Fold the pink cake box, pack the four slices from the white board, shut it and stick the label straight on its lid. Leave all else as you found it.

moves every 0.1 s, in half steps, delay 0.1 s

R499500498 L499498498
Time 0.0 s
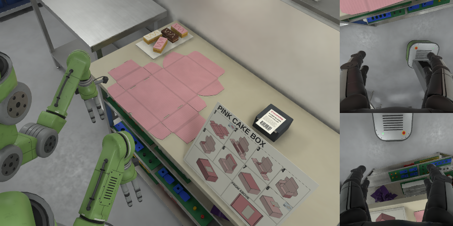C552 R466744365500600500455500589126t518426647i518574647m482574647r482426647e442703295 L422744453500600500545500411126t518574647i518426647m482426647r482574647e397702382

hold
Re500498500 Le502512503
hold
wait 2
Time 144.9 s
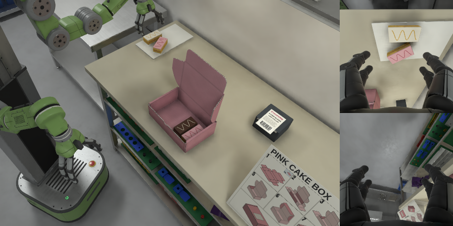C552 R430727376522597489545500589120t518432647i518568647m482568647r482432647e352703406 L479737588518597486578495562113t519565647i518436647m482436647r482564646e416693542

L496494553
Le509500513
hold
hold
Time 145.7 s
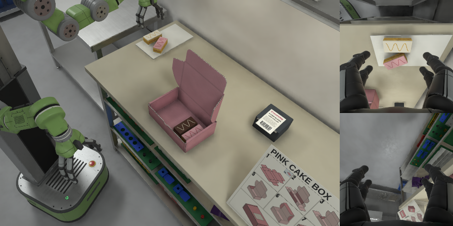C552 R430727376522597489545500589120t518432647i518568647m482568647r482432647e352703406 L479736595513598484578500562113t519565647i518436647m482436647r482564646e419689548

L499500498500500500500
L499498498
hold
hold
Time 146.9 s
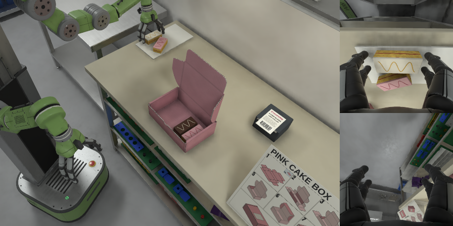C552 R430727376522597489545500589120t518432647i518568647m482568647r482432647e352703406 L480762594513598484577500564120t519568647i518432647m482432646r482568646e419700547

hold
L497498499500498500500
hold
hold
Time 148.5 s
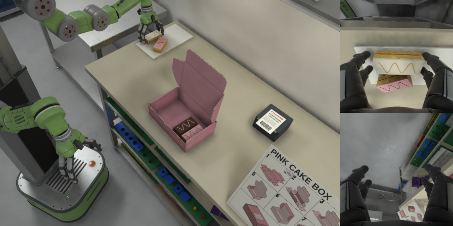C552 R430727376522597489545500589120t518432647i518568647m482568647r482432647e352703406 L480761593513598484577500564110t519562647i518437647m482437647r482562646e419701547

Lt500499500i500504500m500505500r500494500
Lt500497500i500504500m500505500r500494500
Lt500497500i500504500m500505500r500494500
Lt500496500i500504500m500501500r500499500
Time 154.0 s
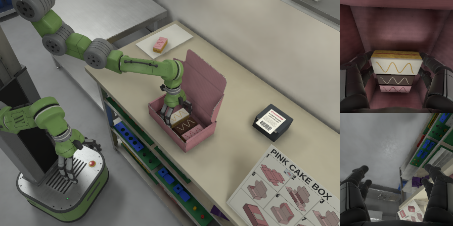C552 R430727376522597489545500589120t518432647i518568647m482568647r482432647e352703407 L513762452513598483579500562096t518556647i518445647m482444647r482555647e431700485

L498498501
L496498501
Lt501494501i499510501m499510501r499489501
Lt500498500i500503500m500503500r500496500
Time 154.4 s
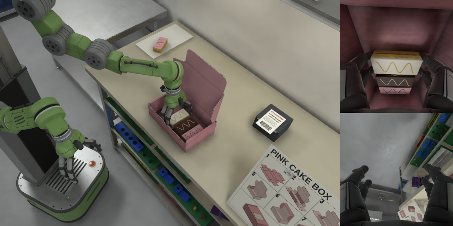C552 R430727376522597489545500589120t518432647i518568647m482568647r482432647e352703407 L513762452513598483579500562096t519557647i518445647m482444647r482555647e431701485

Lt500501500i500499500m500499500r500501500
Lt500501500i500499500m500499500r500501500
Lt500502500i500498500m500498500r500502500
Lt500503500i500498500m500498500r500502500
Lt500505500i500494500m500495500r500506500
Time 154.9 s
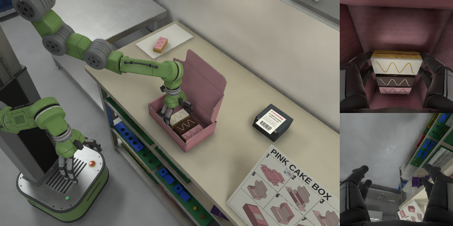C552 R430727376522597489545500589120t518432647i518568647m482568647r482432647e352703407 L513762452513598483579500562101t519559647i518442647m482441647r482558646e431700485

Lt500506500i500493500m500494500r500507500
hold
hold
hold
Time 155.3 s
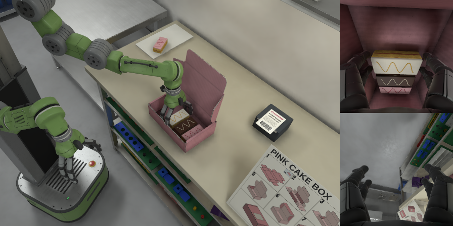C552 R430727376522597489545500589120t518432647i518568647m482568647r482432647e352703407 L513762452513598483579500562113t519565647i518436647m482436647r482564647e431700485

hold
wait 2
L498492501
L498460501
L497426499
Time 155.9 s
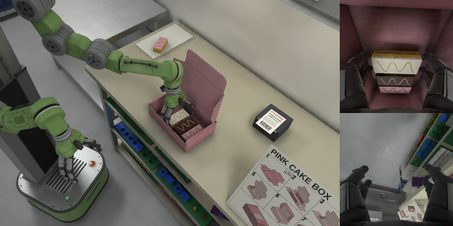C552 R430727376522597489545500589120t518432647i518568647m482568647r482432647e352703407 L513760452513598483579500562113t519565647i518436647m482436647r482564647e431700485

L493404497
L485404495
L466416503500498500500
L443434519499496498500
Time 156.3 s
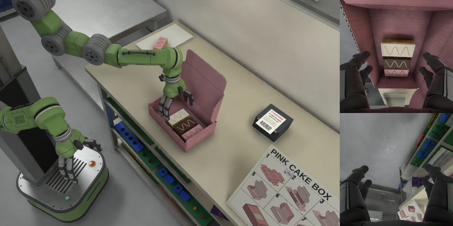C552 R430727376522597489545500589120t518432647i518568647m482568647r482432647e352703407 L510741452514598483578499562113t519565647i518436647m482436647r482564647e429693485

L421464554498492497500
L409486591498486494500
L406498612501484497500
L415500618500484500500
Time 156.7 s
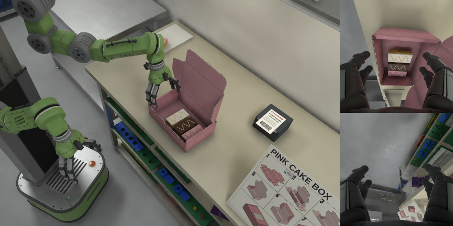C552 R429727376522597489545500589120t518432647i518568647m482568647r482432647e352703407 L494736467520597484573496569113t519565647i518436647m482436647r482564647e409699494

L435502624501486502500
L455502632503484501500
L477502640503484501500
L489502644504484499500
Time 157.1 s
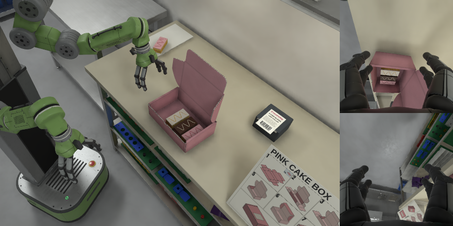C552 R429727376522597489545500589120t518432647i518568647m482568647r482432647e352703406 L484736493523596486565496576113t519565647i518436647m482436647r482564647e397701502

L489500644504484499500
L488500645506484498500
L490500645506484498500
L498500643507484500500
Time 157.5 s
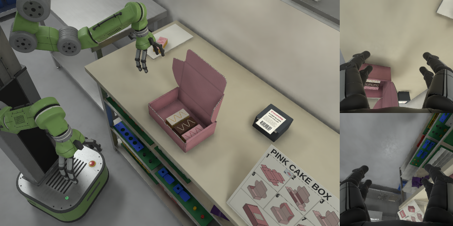C552 R430727376522597489545500589120t518432647i518568647m482568647r482432647e352703406 L483736523525596491556493582113t519565647i518436647m482436647r482564647e397702508

L510498642507484500500
L517500642507484500500
L522500643506482501500
L522500643503482505500
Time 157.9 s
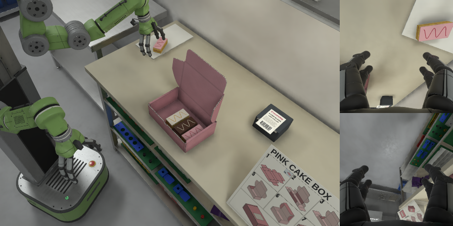C552 R430727376522597489545500589120t518432647i518568647m482568647r482432647e352703406 L486737551525597496547491588113t519565647i518436647m482436647r482564647e406700518

L524498642498484516500
L521498634493486522500
L513494589494490516500
L503496537
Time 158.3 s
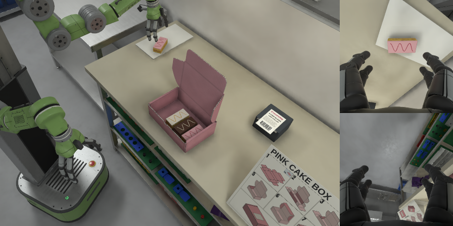C552 R430727376522597489545500589120t518432647i518568647m482568647r482432647e352703406 L490737577513599493539501592113t519565647i518436647m482436647r482564647e421689535

hold
hold
hold
hold
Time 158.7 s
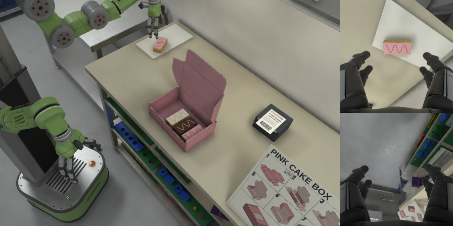C552 R429727376522597489545500589120t518432647i518568647m482568647r482432647e352703406 L490736577513599494539500592113t519565647i518436647m482436647r482564647e421689535

L499502503
L499502503
hold
hold
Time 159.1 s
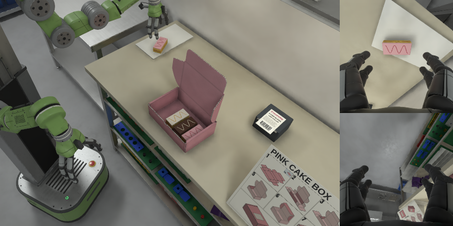C552 R430727376522597489545500589120t518432647i518568647m482568647r482432647e352703406 L490737578513599494539500592113t519565647i518436647m482436647r482564647e421689535

hold
L498540497500498500500t500503500i500496500m500496500r500504500
L499584496500496500500
L499600496500496500500i500497500r500503500
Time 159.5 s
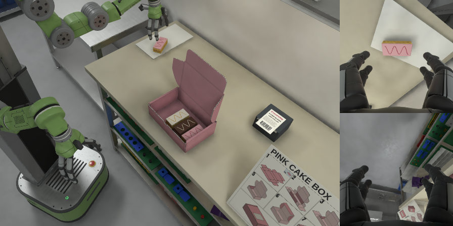C552 R429727376522597489545500589120t518432647i518568647m482568647r482432647e352703406 L490745577513599494538501593119t519567647i518432647m482433647r482567646e421693535

L502584499502496499500
L502568499
L499554498
L498530497
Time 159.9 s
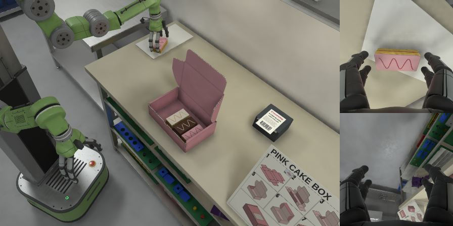C552 R430727376522597489545500589120t518432647i518568647m482568647r482432647e352703406 L491760577513599494536501593120t519568647i518432647m482432647r482568646e421700534

L496510498
hold
hold
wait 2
L499496498
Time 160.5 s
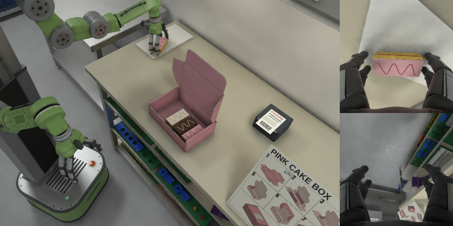C552 R430727376522597489545500589120t518432647i518568647m482568647r482432647e352703406 L491762577513599495536500593120t519568647i518432647m482432647r482568646e420701534

hold
hold
L497496499
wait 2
Lt500495500i500505500m500505500r500495500
hold
Li500505500m500505500r500495500
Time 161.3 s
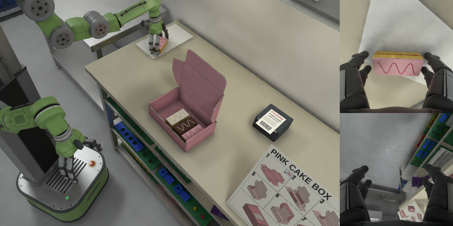C552 R430727376522597489545500589120t518432647i518568647m482568647r482432647e352703406 L491762577513599495536500593113t519564647i518436647m482436647r482564647e420701534

Lt500498500i500505500m500505500r500495500
Li500505500m500505500r500495500
Lt500498500i500505500m500505500r500495500
Lt500497500i500505500m500505500r500495500
Lt500497499i500505500m500505500r500495500
Lt500497499i500505500m500505500r500494500
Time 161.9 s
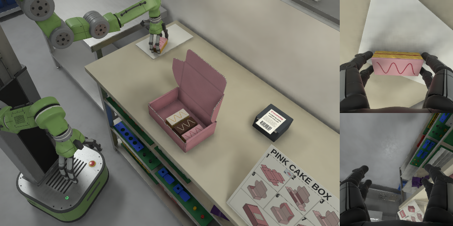C552 R430727376522597489545500589120t518432647i518568647m482568647r482432647e352703406 L491762577513599495536500593101t519560647i518443647m482443647r482558646e420701534

Lt500496500i500505500m500501500r500499500
Lt500496500i500499500
Lt500498501i500504501m500505501r500494501
Lt500494501i500510501m500512501r500488501
Lt500492501i500516501m500516501r500484501
hold
hold
L497498499
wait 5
L497476499
